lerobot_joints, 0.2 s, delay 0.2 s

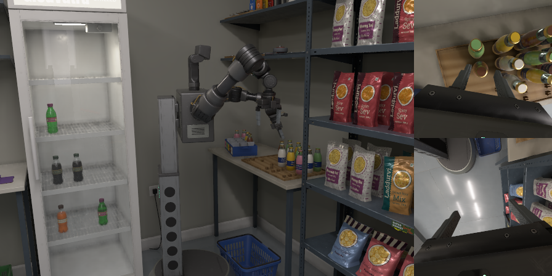R joints 148 40 -125 128 -69 37 -115, 398 -290 1203, -1 0 -100, 96 28 -1, 110. L joints 95 37 -105 69 -60 -1 -65, 708 356 989, 37 -5 -93, -15 -99 0, 52. Torso joints 787. Base. Camera -184 -2096 1499, 14 97 -20, 99 -15 -2
{"right_j1.pos": 148.1, "right_j2.pos": 40.2, "right_j3.pos": -125.3, "right_j4.pos": 128.2, "right_j5.pos": -68.8, "right_j6.pos": 37.0, "right_j7.pos": -114.9, "right_grip.pos": 100, "left_j1.pos": 94.7, "left_j2.pos": 37.0, "left_j3.pos": -105.4, "left_j4.pos": 69.2, "left_j5.pos": -59.5, "left_j6.pos": -1.5, "left_j7.pos": -64.9, "left_grip.pos": 47, "t1.pos": 787.3, "forward.pos": 0.0, "left.pos": 0.0, "turn_left.pos": 0.0}

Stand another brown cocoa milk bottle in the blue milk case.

{"right_j1.pos": 148.2, "right_j2.pos": 40.3, "right_j3.pos": -125.3, "right_j4.pos": 128.3, "right_j5.pos": -68.8, "right_j6.pos": 37.0, "right_j7.pos": -114.9, "right_grip.pos": 100, "left_j1.pos": 90.9, "left_j2.pos": 36.6, "left_j3.pos": -105.7, "left_j4.pos": 67.8, "left_j5.pos": -55.8, "left_j6.pos": -2.9, "left_j7.pos": -65.8, "left_grip.pos": 47, "t1.pos": 787.4, "forward.pos": 0.0, "left.pos": 0.0, "turn_left.pos": 0.0}
